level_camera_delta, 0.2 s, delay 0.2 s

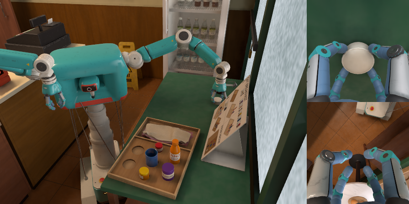R -478 620 930, -1 100 0, 96 1 -29, 32, tips 0 -22 123, 23 0 123, 0 23 123, -23 0 123. L 378 817 1245, -1 100 1, 63 1 -78, 53, tips 0 33 123, 33 0 123, 0 -33 123, -34 0 123. Base. Camera 841, -2 55 83, 100 3 0

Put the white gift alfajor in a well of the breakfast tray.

R500500500500500500501i500500501m500500500r499500500 L499488499499501499485t500495499i492500498m500509498r509500498 B500500500
